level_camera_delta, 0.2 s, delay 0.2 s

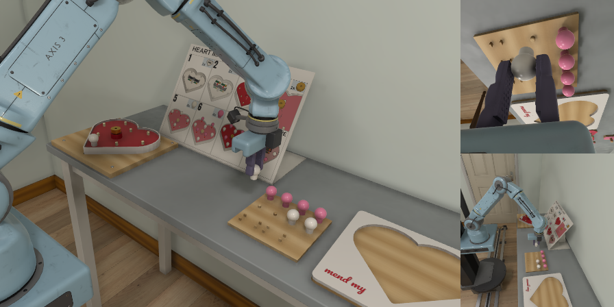R 86 399 706, 0 100 -1, 62 1 79, 24. Base. Camera 1303, 3 47 88, 100 -6 0

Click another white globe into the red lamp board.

R417498564500500500476
